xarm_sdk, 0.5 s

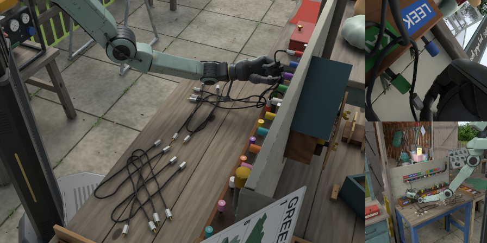R 805 -234 184, 39 -88 27, 91 41 1, 0, tips 22 44 129, 26 61 131, 8 53 84, -13 49 74. Base. Camera 163 -1175 980, 21 70 -68, 96 -29 0
arm.set_servo_cartesian([805.0, -233.9, 183.8, 2.7, 74.2, -63.4])
arm.set_gripper_position(0)
arm.move_thumb(22.0, 44.3, 129.0)
arm.move_index(25.8, 60.7, 130.7)
arm.move_middle(8.5, 52.5, 83.6)
arm.move_ring(-13.5, 49.2, 74.4)
base.move(0.0, 0.0, 0.0)

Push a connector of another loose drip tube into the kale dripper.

arm.set_servo_cartesian([804.7, -235.5, 184.1, -0.1, 73.4, -66.1])
arm.move_thumb(23.9, 55.4, 122.8)
arm.move_index(27.8, 50.7, 124.3)
arm.move_middle(8.5, 53.6, 79.6)
arm.move_ring(-13.5, 50.9, 70.1)
